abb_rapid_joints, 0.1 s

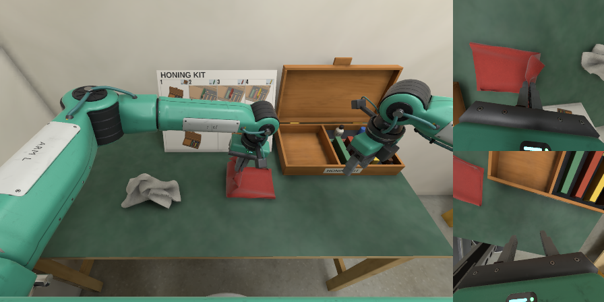R joints 72 69 -72 120 -95 94 24, 480 -351 974, -1 0 -100, 43 -90 0, 50. L joints 84 5 -100 85 -98 93 -102, 547 -43 883, 0 24 -97, 6 97 24, 3. Torso joints 644. Base. Head 0 48. Camera 134 -2 1433, 66 0 -75, 0 -100 0
T_ROB_R: MoveAbsJ [71.5,69.4,-71.7,120.1,-94.9,94.3,24.1], vmax, fine, tool0;
T_ROB_R: g_MoveTo 49.7;
T_ROB_L: MoveAbsJ [83.9,5.0,-99.9,85.2,-97.7,92.7,-102.2], vmax, fine, tool0;
T_ROB_L: g_MoveTo 3.3;
Set_torso [644.4];
Set_base [0.0,0.0,0.0];
Set_head [0.0,48.5];

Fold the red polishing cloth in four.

T_ROB_R: MoveAbsJ [71.6,69.4,-71.7,120.1,-94.9,94.3,24.2], vmax, fine, tool0;
T_ROB_L: MoveAbsJ [82.9,-3.5,-102.4,76.9,-98.3,95.2,-102.2], vmax, fine, tool0;
T_ROB_L: g_MoveTo 2.2;
Set_base [0.0,0.1,0.0];
